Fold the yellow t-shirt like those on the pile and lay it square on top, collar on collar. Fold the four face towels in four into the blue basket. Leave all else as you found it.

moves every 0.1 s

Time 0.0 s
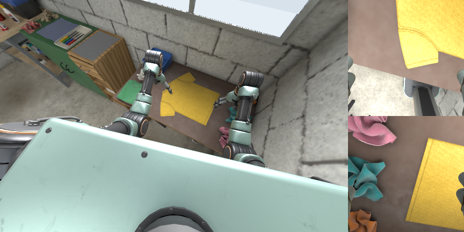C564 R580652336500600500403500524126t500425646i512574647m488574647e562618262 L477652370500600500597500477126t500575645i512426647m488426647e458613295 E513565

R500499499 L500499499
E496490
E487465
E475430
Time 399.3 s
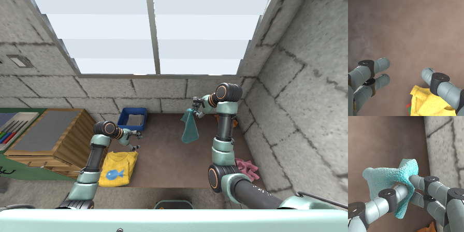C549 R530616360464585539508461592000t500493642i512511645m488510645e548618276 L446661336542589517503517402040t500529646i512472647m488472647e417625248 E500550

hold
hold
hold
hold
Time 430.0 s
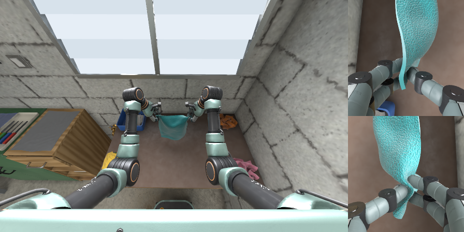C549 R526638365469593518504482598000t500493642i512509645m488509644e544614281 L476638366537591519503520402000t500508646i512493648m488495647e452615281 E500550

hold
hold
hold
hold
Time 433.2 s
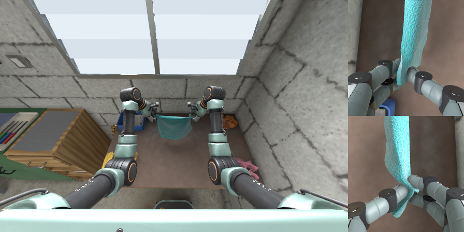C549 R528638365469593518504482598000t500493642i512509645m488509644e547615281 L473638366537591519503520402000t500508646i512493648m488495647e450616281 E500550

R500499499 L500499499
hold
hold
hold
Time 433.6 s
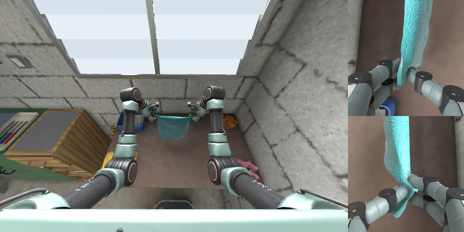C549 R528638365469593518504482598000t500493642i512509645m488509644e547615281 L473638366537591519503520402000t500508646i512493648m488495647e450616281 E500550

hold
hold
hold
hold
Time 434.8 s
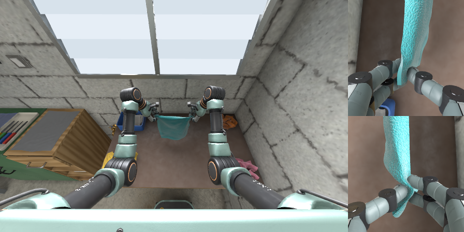C549 R528638365469593518504482598000t500493642i512509645m488509644e547615281 L473638366537591519503520402000t500508646i512493648m488495647e450616281 E500550

hold
hold
hold
hold
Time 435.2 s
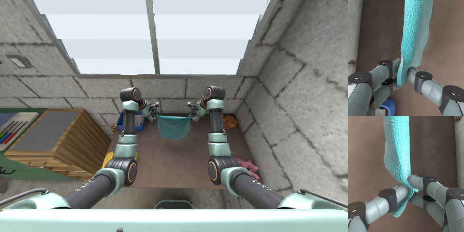C549 R528638365469593518504482598000t500493642i512509645m488509644e547615281 L473638366537591519503520402000t500508646i512493648m488495647e450616281 E500550

hold
hold
hold
hold
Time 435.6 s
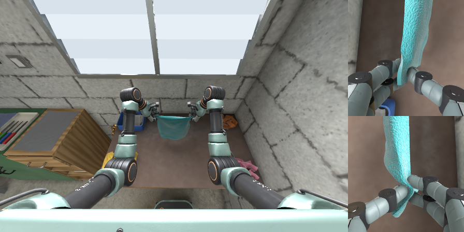C549 R528638365469593518504482598000t500493642i512509645m488509644e547615281 L473638366537591519503520402000t500508646i512493648m488495647e450616281 E500550

hold
hold
hold
hold
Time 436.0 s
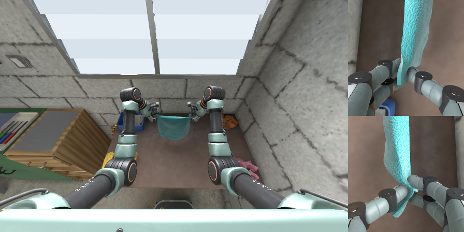C549 R528638365469593518504482598000t500493642i512509645m488509644e547615281 L473638366537591519503520402000t500508646i512493648m488495647e450616281 E500550

hold
hold
hold
hold
hold
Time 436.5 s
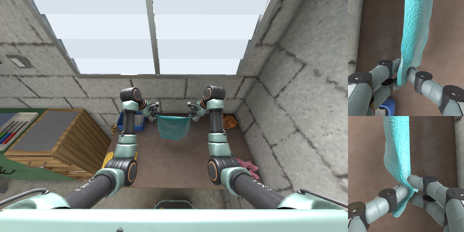C549 R528638365469593518504482598000t500493642i512509645m488509644e547615281 L473638366537591519503520402000t500508646i512493648m488495647e450616281 E500550

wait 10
Ri500480490
hold
Rt500523486
R500502498m500480490 L500501498
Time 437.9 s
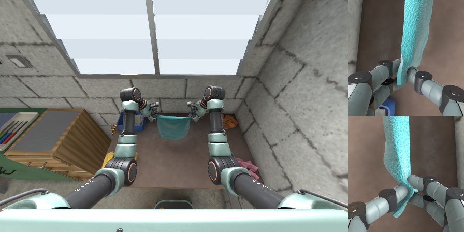C549 R528638365469593518504482598000t500493642i512509645m488509644e547615281 L473638366537591520503520402000t500508646i512493648m488495647e450616281 E500550

R500511497499500500500 L500507497499500501500
R499519495 L501513495499500502500
R499523495 L501516495498501502500
R500522493 L502517493498501501500
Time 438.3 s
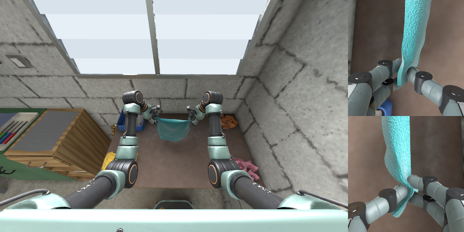C549 R528646364469594517504483599000t500493642i512509645m488509644e547616279 L473644365535592517501518402000t500508646i512493648m488495647e451617280 E500550

R500518488498500501500 L500515488498500500500
R500514483496500503500 L500513482499500498500
R500512480495499503500 L499511479499500497500
R501513479495499503500 L499512479498501497500
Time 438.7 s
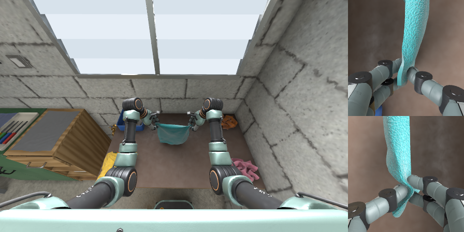C549 R528652357466593512503489599000t500493642i512509645m488509644e548619274 L473649358538591515502516401000t500508646i512493648m488495647e450620274 E500550

R501513479495499503500 L500512480498501497500
R500514480496499503500 L500513480499501497500
R500517480498499503500 L500516479499500498500
R500518480500500502500 L499518480499500499500
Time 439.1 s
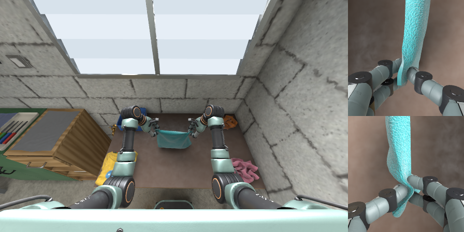C549 R528659349462592507502493600000t500493642i512509645m488509644e550622268 L473656350541590513502514401000t500508646i512493648m488495647e449624266 E500550

R500518479501501501500 L500519480
R500519479501500501500 L500519479499501500500
R500520479501500501500 L500519479498501500500
R501519480502500501500 L499519480
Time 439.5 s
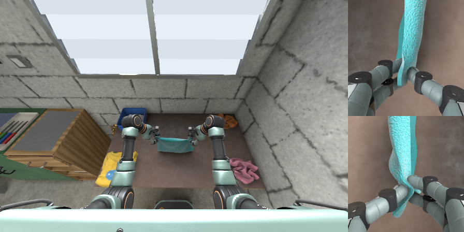C549 R528667341461592509503492600000t500493642i512509645m488509644e550626259 L473664342541591511501511401000t500508646i512493648m488495647e449626258 E500550

R500519480 L499519481499500500500
R500520480501500501500 L500520480499500500500
R500519480500500501500 L500519480499500500500
R501518481 L500518480499500499500
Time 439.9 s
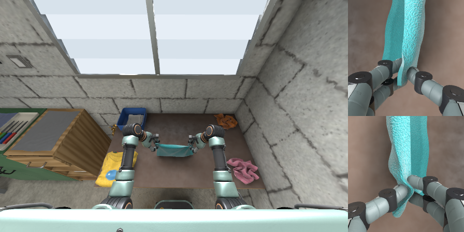C549 R528676334460591510503491600000t500493642i512509645m488509644e550628249 L473673334541591510501510401000t500508646i512493648m488495647e449628250 E500550

R500518481499500500500 L500518481499500499500
R500519481498500500500 L499519481499500499500
R500519481 L499519481498501499500
R500518482499500500500 L499518481
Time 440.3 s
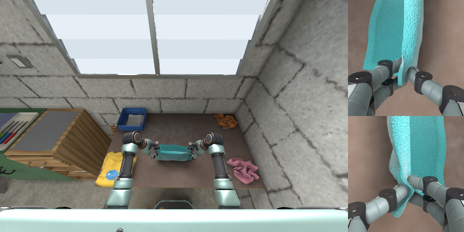C549 R528684326460591508503493600000t500493642i512509645m488509644e551629243 L473681327543590507500508400000t500508646i512493648m488495647e447629244 E500550

R500518482499500500500 L500518482499500499500
R500516483 L500516484499500499500
R500509490 L500509490
R500503496
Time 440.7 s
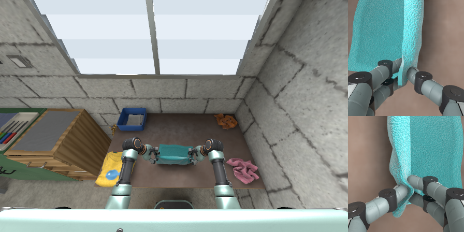C549 R527690321459591507503493600000t500493642i512509645m488509644e551629238 L473686322544590506500507400000t500508646i512493648m488495647e447630239 E500550

hold
hold
hold
hold
hold
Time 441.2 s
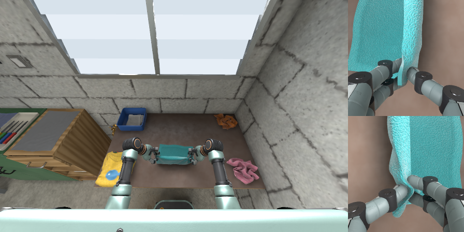C549 R527690321460591507503493600000t500493642i512509645m488509644e551629237 L473686322544590506500507400000t500508646i512493648m488495647e447630239 E500550

hold
hold
R501501505499500499500 L501502508498500501500
R501504510498500497500 L501504516495501503500
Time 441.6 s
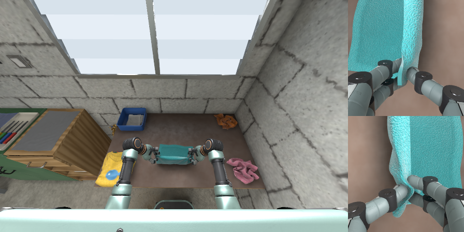C549 R527690322460591507503494600000t500493642i512509645m488509644e551629239 L473687323543590505500506400000t500508646i512493648m488495647e447630241 E500550

R502505513498500497500 L502504521494501505500
R502506512498499497500 L502505521494501505500
R502505511499499497500 L502505520494501505500
R501505510499500497500 L502505518494502505500
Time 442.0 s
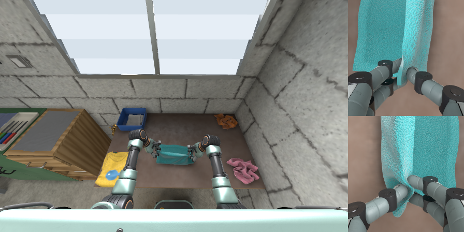C549 R528693327464593504501496600000t500493642i512509645m488509644e550629245 L473689331537593496498497400000t500508646i512493648m488495647e449627254 E500550

R501505510499501497500 L502505517495502505500
R501506510 L502507517497502505500
R501506511500502498500 L502508517498502505500
R501506511500502498500 L501508517498502504500
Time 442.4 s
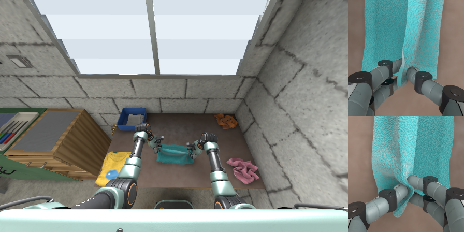C549 R529695332467594503503498600000t500493642i512509645m488509644e550628251 L474693339530595490496491401000t500508646i512493648m488495647e451623266 E500550

R500506511500502498500 L501507516498502504500
R501506511499502498500 L501508517498502505500
R501507510499502498500 L502511515498503504500
R501509509500502498500 L502513514498503503500
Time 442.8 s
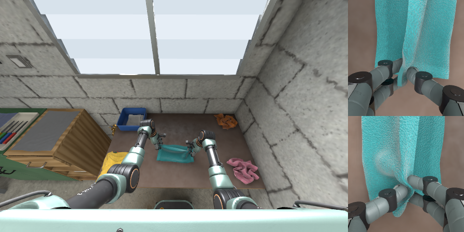C549 R529698337470595503506498600000t500493642i512509645m488509644e550627257 L475697346524596486493487401000t500508646i512493648m488495647e452617278 E500550

R501509507500502498500 L501513512498502502500
R501507507500502498500 L501511511499502502500
R501505505 L500508507
R500502502500501499500
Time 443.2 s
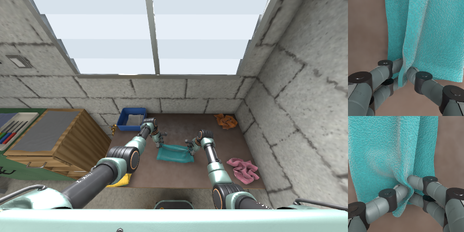C549 R529702339472596504508499600000t500493642i512509645m488509644e550625260 L475702350521596483490485402000t500508646i512493648m488495647e452608291 E500550

L499500499500500500500
R500499498
hold
hold
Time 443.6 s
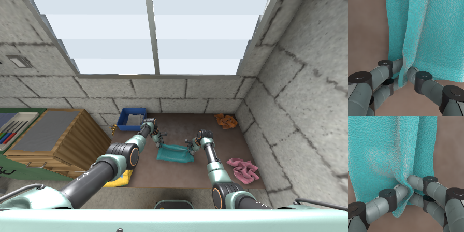C549 R529702340473596504508498600000t500493642i512509645m488509644e549625261 L475703351521596483490484402000t500508646i512493648m488495647e452606293 E500550

hold
hold
L499497498
hold
hold
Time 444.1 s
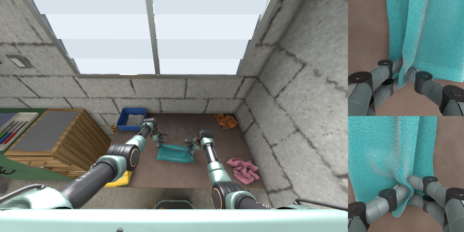C549 R529702340473596504508498600000t500493642i512509645m488509644e549625260 L475702351521596483490485402000t500508646i512493648m488495647e452607292 E500550

hold
hold
R500503499 L500503499
R499507500 L500507498
hold
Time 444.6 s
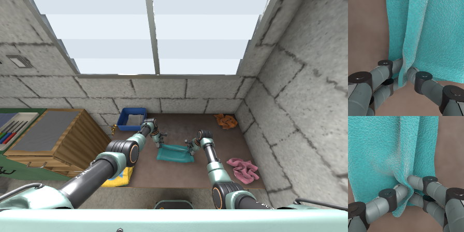C549 R529704340473596504508498600000t500493642i512509645m488509644e549625261 L475704351521596483490484402000t500508646i512493648m488495647e452603296 E500550

hold
R500499499
hold
L500498497
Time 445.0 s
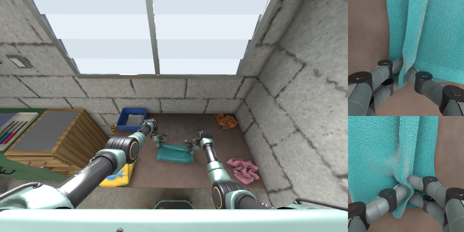C549 R529705340473596504508498600000t500493642i512509645m488509644e549625261 L475705351521596483490484402000t500508646i512493648m488495647e452602297 E500550

hold
L500498498
hold
Rt500520488i500483491m500483492 Lt500471481i500524486m500522487
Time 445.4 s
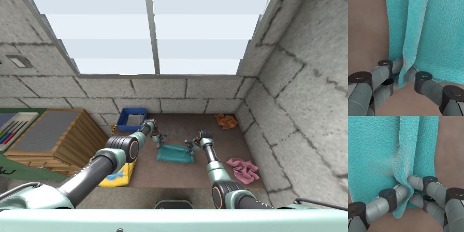C549 R529705340473596504508498600000t500493642i512509645m488509644e549625261 L475705351521596483490484402000t500508646i512493648m488495647e452601297 E500550

R500498501t500505497i500496497m500496498 L500497498t500486491i500509493m500507494e500489509
R500498502t500487502i500511501m500510501 L499496499t500506498i500492498m500491499e500487510
R500498503t500481503i500516502m500516502 L499495500t500514500i500486500m500485500e500495504
R500499503t500479504i500517502m500517502 L499497499t500516501i500485501m500484501e500504497
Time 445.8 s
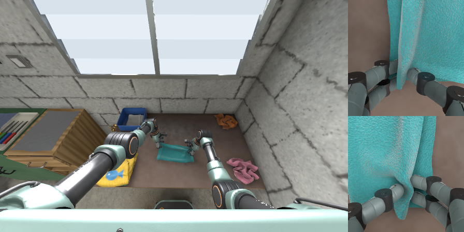C549 R529704341473596504508499600014t500485643i512516645m488516645e550625262 L475704351521596483490484402007t500512644i512488646m488489646e452598300 E500550

R499498503t500488502i500510501m500511501 Lm500488501
Rt500496501m500504501 Lt500504500i500496500m500495500
Ri500499500 Lm500499500
R500499499t500501500i500499500m500499500 Lm500501500
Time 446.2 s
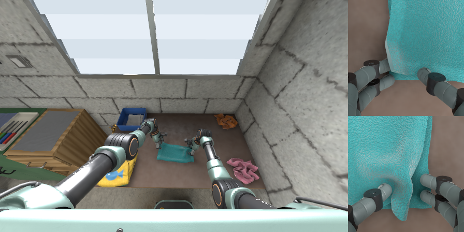C549 R529704342473596504508499600035t500473646i512525647m488525647e550624264 L475704351521596483490484402027t500523645i512479647m488478647e452599299 E500550

Lt500499500
hold
hold
R501493500t500498500i500502500m500502500 L499493500t500502500i500498500m500498500e500511491
R502488501 L498487501e500520482
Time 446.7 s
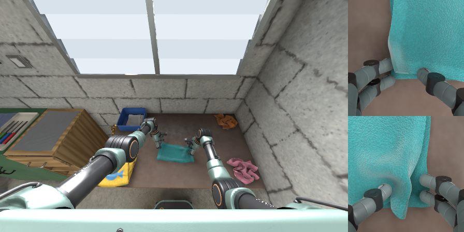C549 R529702343473596504508498600036t500473646i512526647m488526647e550624263 L475703352521596483490484402028t500523645i512478647m488478647e452601297 E500550

R503485501 L498484501
R503485500i500502500m500502500 L498484501501501500500t500502500i500498500m500498500
R504487499t500499500 L497487499502507499500
R506488497500499499500 L496490495503512499500
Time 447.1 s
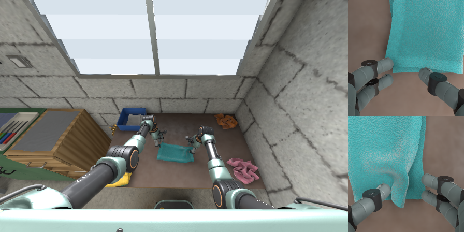C549 R531697343473596504508498600039t500471646i512528647m488528647e550625263 L474698353521596483484486402032t500525645i512476647m488476647e452608291 E500550

R507487496501499498500 L495491494504516499500
R506487496 L496492493505516499500
R506487496501500498500 L496492493505516498500
R506488495501499498500 L496493493505516498500
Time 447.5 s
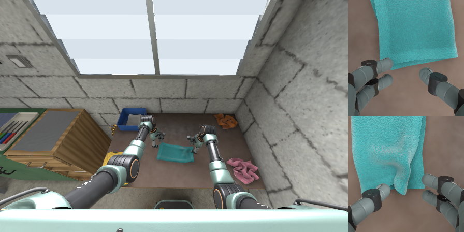C549 R534692342475597505507497600040t500471646i512528647m488528647e550626260 L472695351519597486462494408033t500525645i512476647m488476647e452614284 E500550

R506488496501499498500 L496493495505516499500
R506488496 L496493495504516499500
R506488496501499498500 L496492495504516499500
R506488496 L496492494505516499500
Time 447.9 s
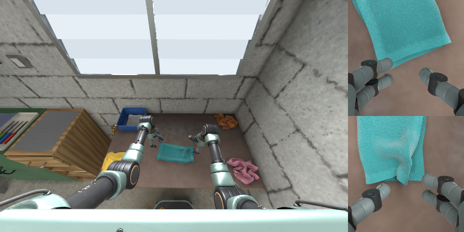C549 R536688340478597506506495600040t500471646i512528647m488528647e550626257 L470692349517598488442500419033t500525645i512476647m488476647e452617279 E500550

R506487496501499499500 L496493494505516498500
R506487495501500498500 L496493494504516498500t500501500m500499500
R505489495501500498500 L496495495504516499500
R504490496501499499500 L497497494505516499500
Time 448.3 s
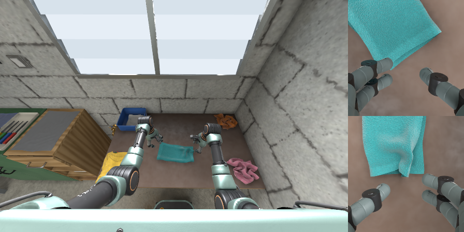C549 R539683339480598507505494600040t500471646i512528647m488528647e551627255 L469690347517598490424506435034t500526645i512476647m488475647e452619275 E500550

R504491496502499499500 L498498494505516498500
R504491496 L499498495504516498500
R504491495501500500500 L498498495504516498500
R504490495502499500500 L498498495504516498500
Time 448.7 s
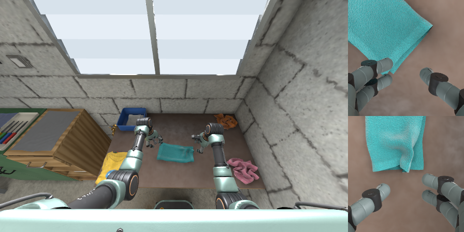C549 R540679338480598509504492600040t500471646i512528647m488528647e551628253 L468689345518598492412513454034t500526645i512476647m488475647e452621271 E500550

R504490495502499499500 L498499494505516498500
R504491495 L498499494505516498500
R504491495501500499500 L498498495505516498500
R504490496502500499500 L498498495504517498500
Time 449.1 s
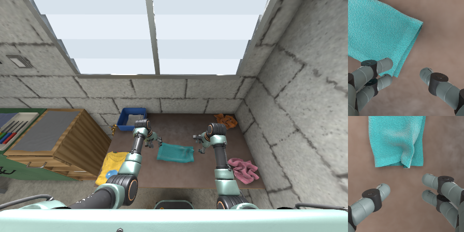C549 R542676336482598511504489599040t500471646i512528647m488528647e552628251 L467689344519598495404518478034t500526645i512476647m488475647e451623268 E500550

R504491496502499499500 L498498495504517498500
R504491496 L498498494505516498500
R504491495501500499500 L498498494505516498500
R504491495502500499500 L498499495504515499500
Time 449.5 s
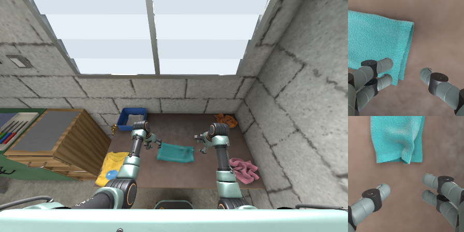C549 R544672335483598513503487599040t500471646i512528647m488528647e553629249 L467689342521598496402521502034t500526645i512476647m488475647e450624265 E500550

R502494496 L499499497503510499500
hold
L500499499500500500500
hold
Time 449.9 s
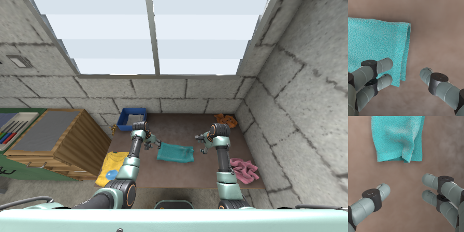C549 R544671334483598514502486599040t500471646i512528647m488528647e553629248 L466689341521598496403521508034t500526645i512476647m488475647e450624264 E500550

R499502500499500500500t500503500i500497500m500497500
R494513504495503500500t500506499i500496499m500496499
R489526508490505500500t500503500i500497500m500497500
R485534510488507500500t500506498i500495499m500495499
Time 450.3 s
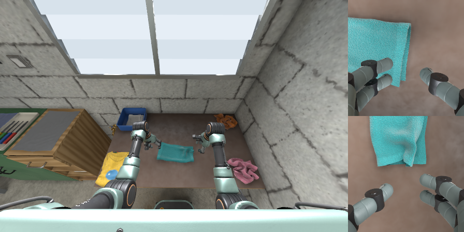C549 R541679337483598505507496600033t500475645i512525646m488525646e551628253 L466689342521598496403521508034t500526645i512476647m488475647e450624265 E500550

R484536511488507500500t500499500i500500501m500500501
R485536510488507501500i500501500
R487533509489506501500
R491527504493504500500i500501500m500501500
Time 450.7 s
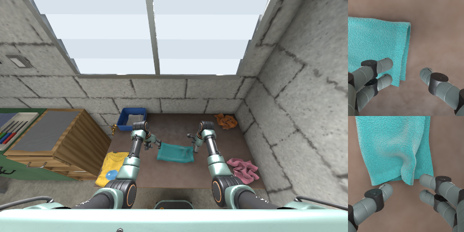C549 R535694340482598490516513598033t500474645i512525646m488525647e550623266 L466689341521598496403521508034t500526645i512476647m488475647e450624264 E500550

R495520500497502500500
R498518498
R498517499
R498517499
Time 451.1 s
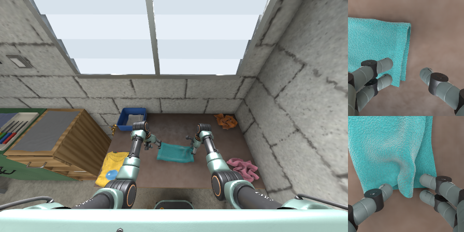C549 R534702341482598489517514597034t500474645i512525647m488525647e550621271 L466689341521598496403521508034t500526645i512476647m488475647e450624264 E500550

R498516499
R499510499
R500502499
hold
